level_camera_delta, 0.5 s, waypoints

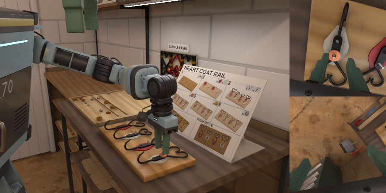R -87 -1 375, 0 100 0, -4 0 100, 110. L 51 399 742, 0 100 0, -48 0 88, 35. Base. Camera 457, 0 29 96, 100 2 0

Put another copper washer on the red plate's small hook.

R500500500 L408483678500500501506 B500500500
